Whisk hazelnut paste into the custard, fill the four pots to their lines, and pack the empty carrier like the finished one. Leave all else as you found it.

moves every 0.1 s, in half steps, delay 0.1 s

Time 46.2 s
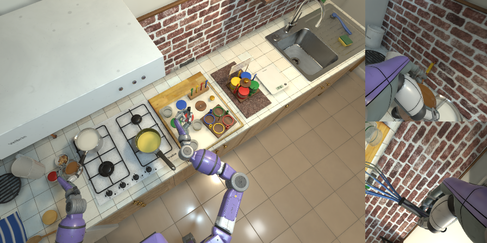C567 R515767375554496584416499554010t516533624i525558626m507559625r490543556e573780285 L367788309511545588599505485072t515493624i520404627m503408625r487407621e385783189

L593512554500516503500e522504549
L594510555499516501500e526506553
L593508557497518503500e530504555
L594512558497518503500e533500555
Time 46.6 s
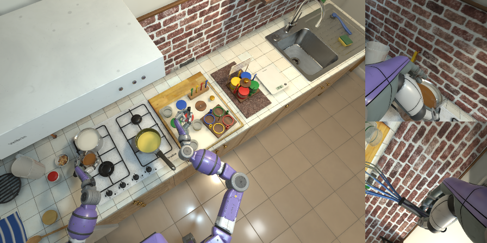C567 R515767375554496584416499554010t516533624i525558626m507559625r490543556e573780285 L387791321521546586596507473072t515493624i520405627m503408625r487407622e389784200

L593510557500516503500i501516502m501520498r501509500e538502556
L593510554500516503500e540502556
L593510554497516503500e545500555
L594510555497518503500e550500557
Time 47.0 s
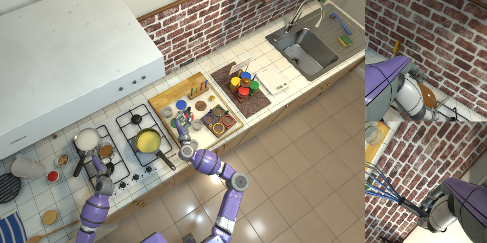C567 R515767375554496584416499554010t516533624i525558626m507559625r490543556e573779285 L407794333530548583592509461072t514493624i520405627m504408625r487407622e397785212

L593508557499518504500e555498556
L594510555499518504500e562498557
L590510554497516509500e567494554
L581508548496514518500e569486550
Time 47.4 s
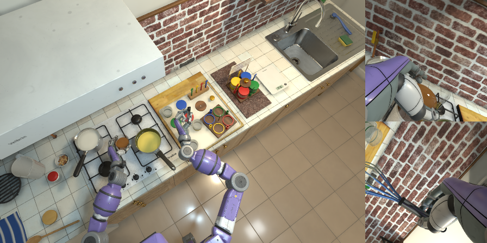C567 R515767375554496584416499554010t516533624i525558626m507559625r490543556e573780285 L427797345540550577586510449072t514493624i521405627m504408625r487407622e409785224

L567506540496512530500i501515502e563480542
L537500522496506535500e541480526
L514496508495502537500e526480517
L500496500495500537500e514482508
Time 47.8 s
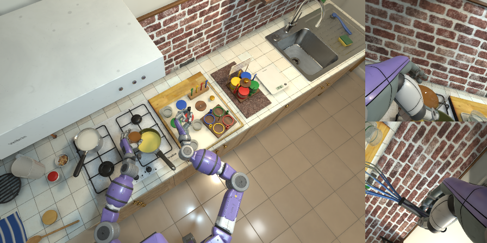C567 R515768375554496584416499554010t516533624i525558626m507559625r490543556e573780285 L441798354536559572578524442072t515493624i521405627m504408626r487407622e422782232

L499494499496500538500
L499498499496500538500
L499498499495500537500
L500496497496500533500
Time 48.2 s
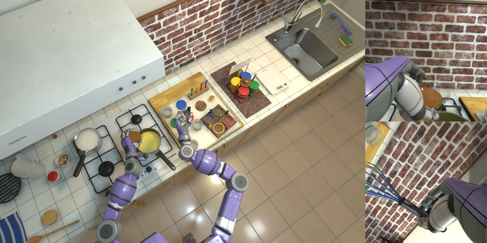C567 R515767375554496584416499554010t516533624i525558626m507559625r490543556e573779285 L440799354518569570569542441072t515493624i521405627m504408626r487407622e424779234

L500498497497500523500
L501498499499500513500
hold
hold
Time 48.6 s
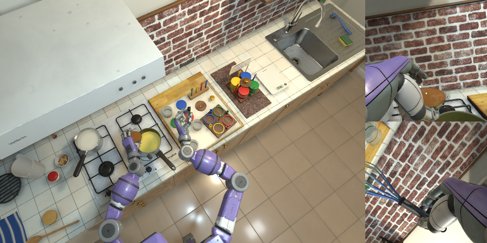C567 R515767375554496584416499554010t516533624i525558626m507559625r490543556e573779285 L440799354506573569561552440072t515493624i521405627m504408626r487407622e426777235

hold
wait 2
L501498499496498516500t504452488i500514502r500510501
Rt504522492m499489495 L504500499495498531500
L508500500495498537500t504449485i499528499m500522497r501507500e520504508
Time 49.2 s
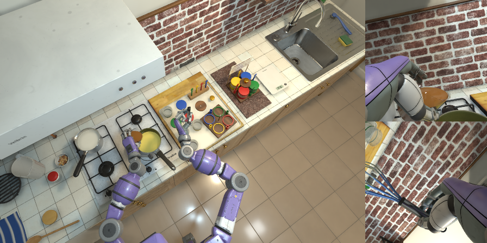C567 R515767375554496584416499554010t516533624i525558626m507559625r490543556e574779285 L440799354500574567557555439072t515493624i521404627m504408626r487408622e427777235

L506504500495498534500
L508506500495500531500e516516507
L506506500498500531500t503448485m501523497
L508508500496500530500
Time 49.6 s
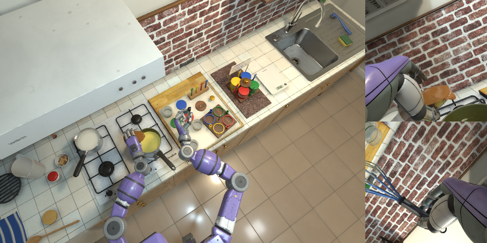C567 R515768375554496584416499554010t517533624i525558626m506558625r490543556e573780285 L440800354482574565543565438069t517494624i520410626m504409626r487408622e430778237

L508508500496500530500e517514505
L508508500496500530500e516518504
L508512500496500530500e516520501
L507508498498500525500e513514504
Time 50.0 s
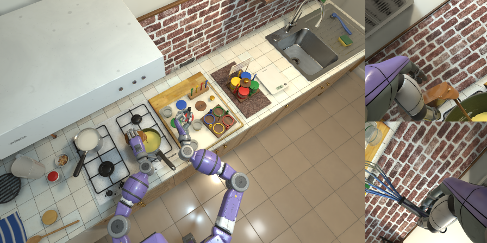C567 R515767375554496584416499554010t517533624i525558626m506558625r490543556e574780285 L441802354466570563528572436069t518494624i520409626m504409626r487409622e434782238

L507506498497500520500e511512503
L506506500499500516500
L504504501499500513500
hold
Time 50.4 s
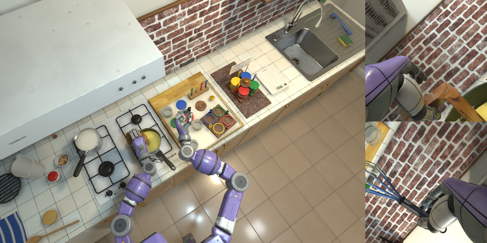C567 R515767375554496584416499554010t517533624i525558626m506558625r490543556e574779285 L442804354457565562518574435069t518494624i520409626m504409626r487409622e437785238

L501498499
hold
hold
hold
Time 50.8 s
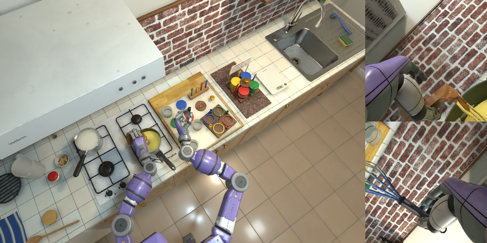C567 R515767375554496584416499554010t517533624i525558626m506558625r490543556e573780285 L442804354456565562517574435069t518494624i520409626m504409626r487409622e437785239

hold
L501498499500502500500
hold
hold
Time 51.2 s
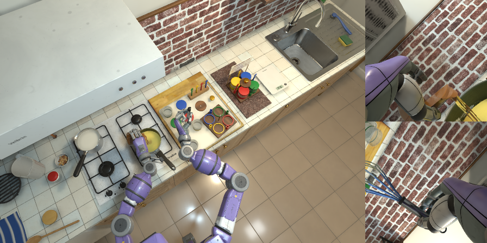C567 R515767375553496584416499554010t517533624i525558626m506558625r490543556e573780285 L443804354456565562517574435069t518494624i520409626m504409626r487409622e437785239

L496494499501500490500
L493488499503500480500
L489484497502500472500
L491482497504500465500
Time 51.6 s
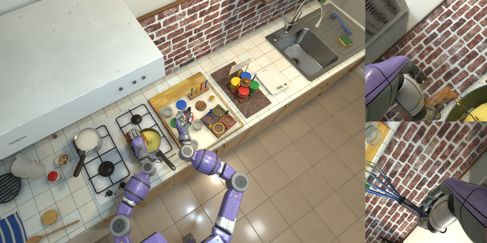C567 R515767375553496584416499554010t517533624i525558626m506558625r490543556e573780285 L442803354462568563523573435069t518494624i520409626m504409626r487409622e435785238

Rt502522492m499491495 L490482499504500462500
L491486497505500463500
L493488499505500466500e483496495
L493490499504500473500e484492493
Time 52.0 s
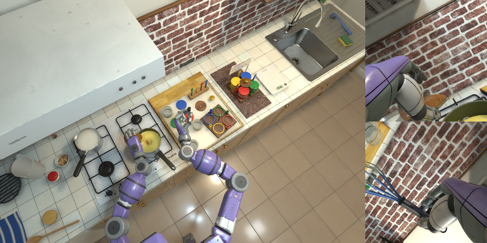C567 R515767375553496584416499554010t516533624i525558626m506559625r490543556e574779285 L441800354482574565542566438069t518494624i520409626m504409626r487409622e431784237

L496492499503500483500e490488499
hold
hold
L501498499
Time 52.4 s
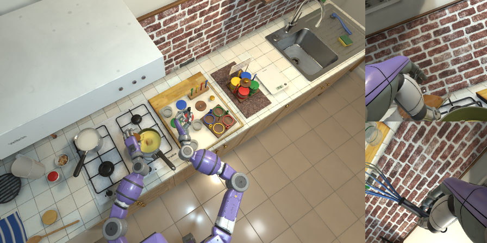C567 R515767375554496584416499554010t516533624i525558626m506559625r490543556e574780285 L440799354490574566549562439069t518494624i520409626m504409626r487409622e429783236

hold
hold
hold
hold
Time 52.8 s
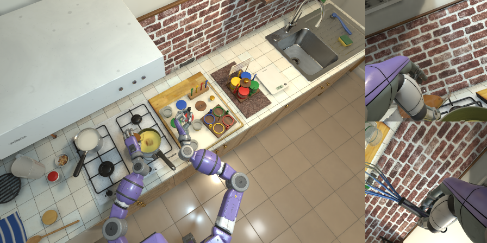C567 R515767375554496584416499554010t516533624i525558626m506559625r490543556e574780285 L440799354490574566549562439069t518494624i520409626m504409626r487409622e429783236

hold
hold
hold
hold
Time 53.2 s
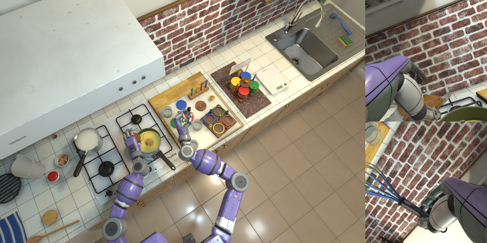C567 R515767375554496584416499554010t516533624i525558626m506559625r490543556e574780285 L440800354490574566549562439069t518494624i520409626m504409626r487409622e429783236

hold
hold
hold
hold
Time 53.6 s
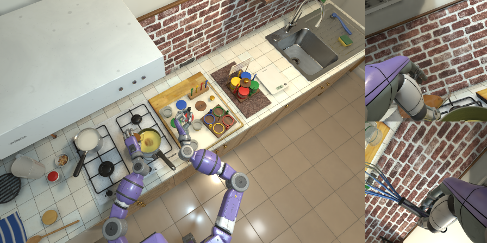C567 R515767375554496584416499554010t516533624i525558626m506559625r490543556e574780285 L440800354490574566549562439069t518494624i520409626m504409626r487409622e429783236

hold
hold
hold
hold
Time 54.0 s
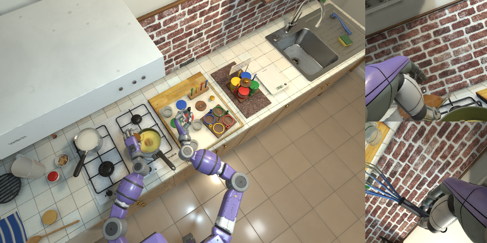C567 R515767375554496584416499554010t516533624i525558626m506559625r490543556e574780285 L440800354490574566549562439069t518494624i520409626m504409626r487409622e429783236

hold
hold
hold
hold
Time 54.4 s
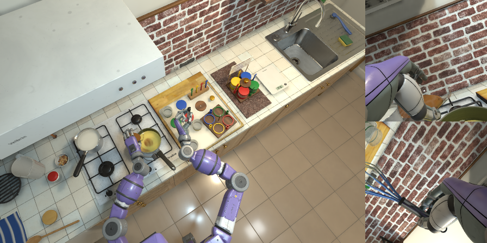C567 R515767375554496584416499554010t516533624i525558626m506559625r490543556e574780285 L440800354490574566549562439069t518494624i520409626m504409626r487409622e429783236

hold
hold
hold
hold
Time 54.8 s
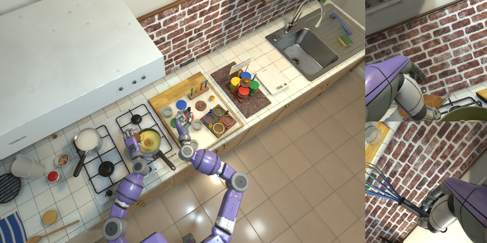C567 R515767375554496584416499554010t516533624i525558626m506559625r490543556e574780285 L440800354490574566549562439069t518494624i520409626m504409626r487409622e429783236

Rt502522492i496486494m499491496
hold
hold
hold
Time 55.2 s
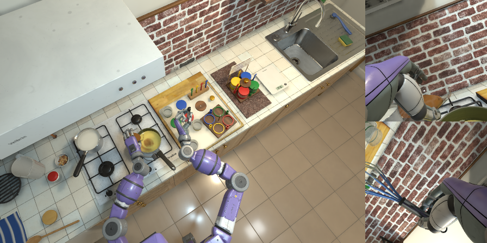C567 R515767375554496584416499554010t515533624i524558626m505559625r490543556e574780285 L440800354490574566549562439069t518494624i520409626m504409626r487409622e429783236

hold
hold
hold
hold
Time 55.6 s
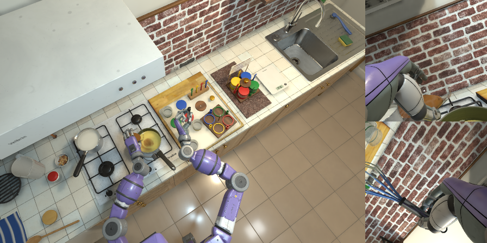C567 R515767375554496584416499554010t515533624i524558626m505559625r490543556e574780285 L440800354490574566549562439069t518494624i520409626m504409626r487409622e429783236

hold
hold
hold
Rm500492497
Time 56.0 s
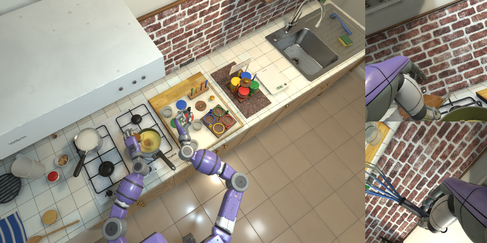C567 R515767375554496584416499554010t515533624i524558626m505559625r490543556e574780285 L440800354490574566549562439069t518494624i520409626m504409626r487409622e429783236

hold
hold
hold
hold
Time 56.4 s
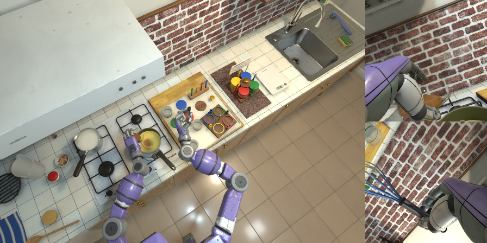C567 R515767375554496584416499554010t515533624i524558626m505559625r490543556e574780285 L440800354490574566549562439069t518494624i520409626m504409626r487409622e429783236

hold
hold
hold
hold
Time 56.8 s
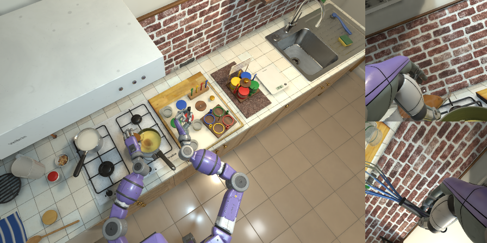C567 R515767375554496584416499554010t515533624i524558626m505559625r490543556e574780285 L440800354490574566549562439069t518494624i520409626m504409626r487409622e429783236

hold
hold
hold
hold
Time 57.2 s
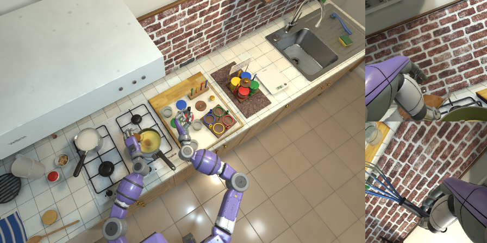C567 R515767375554496584416499554010t515533624i524558626m505559625r490543556e574780285 L440800354490574566549562439069t518494624i520409626m504409626r487409622e429783236

hold
hold
hold
hold
